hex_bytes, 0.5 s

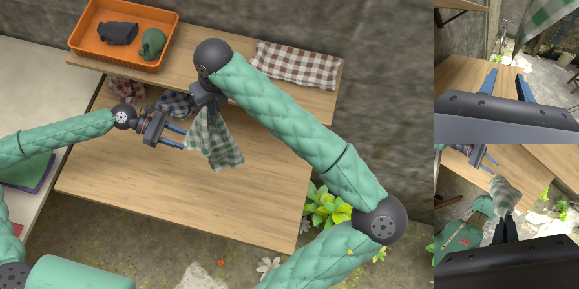R -3 1082 668, 0 100 0, 87 0 49, 3. L -105 1452 777, 93 21 -30, -31 0 -95, 40. Base. Camera 1705, 0 89 46, 100 -1 0

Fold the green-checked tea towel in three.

801805802800800800FFF8018119FC66785D852A28800800800
